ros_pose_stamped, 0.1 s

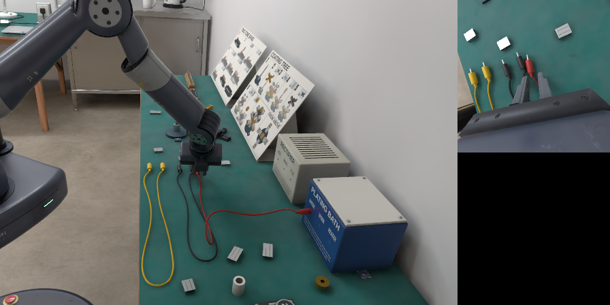R 392 433 29, -22 44 -87, 90 44 0, 20. Base. Camera 767 -403 604, -29 83 -48, 92 37 9
pose: {position: {x: 0.3922, y: 0.4326, z: 0.0288}, orientation: {x: -0.510, y: -0.821, z: -0.133, w: 0.218}}
gripper: {position: 0.0197}
base: {forward: 0.0000, left: 0.0000, turn_left: 0.000}

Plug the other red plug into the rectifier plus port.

pose: {position: {x: 0.3923, y: 0.4321, z: 0.0189}, orientation: {x: -0.515, y: -0.818, z: -0.133, w: 0.218}}
